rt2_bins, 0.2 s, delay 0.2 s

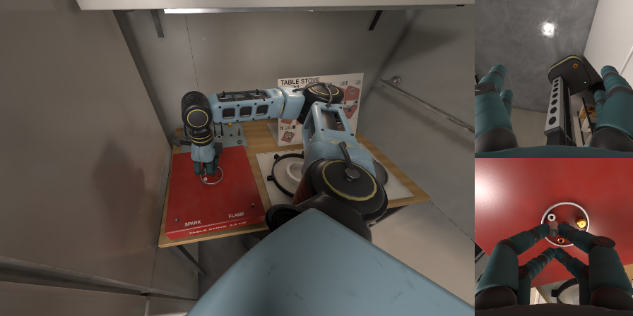R 387 -252 978, 0 0 -100, 51 -86 0, 6, tips 19 -11 130, 19 11 130, -19 6 130, -19 -4 131. L 156 460 1133, -5 7 -100, 83 -55 -8, 112, tips 19 66 131, 19 -66 131, -19 -66 131, -19 66 131. Base. Head -50 47. Camera 102 -60 1396, 44 -52 -74, -76 -64 0

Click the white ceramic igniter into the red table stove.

0 128 128 128 128 128 128 255 128 128 128 128 128 128 128 128 128 128 128 128 128 128 128 128 128 128 0 128 128 128 128 128 128 128 128 128 128 128 128 128 128 128 128 128
